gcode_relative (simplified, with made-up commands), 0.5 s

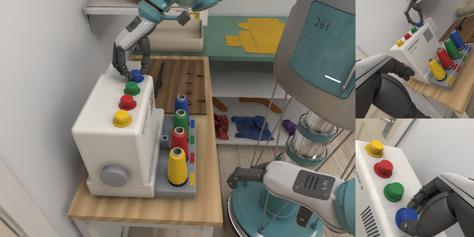R 588 -189 289, 1 -1 -100, 100 4 1, 22, tips 15 26 124, 21 63 126, 4 63 126. L 496 237 254, -4 -27 -96, -52 83 -21, 96, tips 15 12 123, 21 -106 124, 4 -106 125. Base. Camera 722 368 624, -31 -68 -66, -91 42 0

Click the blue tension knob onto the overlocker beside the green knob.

T1 G91 G1 X0.5 Y-1.1 Z-13.0 A0.0 B0.0 C0.0 S4.6
T1 M100 (thumb) 3.0 18.5 -11.7
T1 M100 (index) 0.2 -13.6 -7.1
T1 M100 (middle) 0.1 -6.1 -2.8
